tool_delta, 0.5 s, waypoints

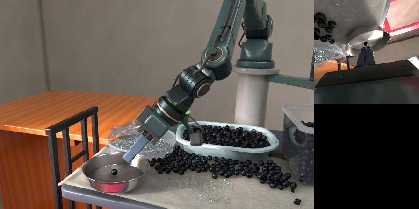R -59 266 564, -63 77 1, -18 -13 -98, 3. Camera 334, 0 25 97, 100 -1 0

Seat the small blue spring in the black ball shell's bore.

R507497509504494483502
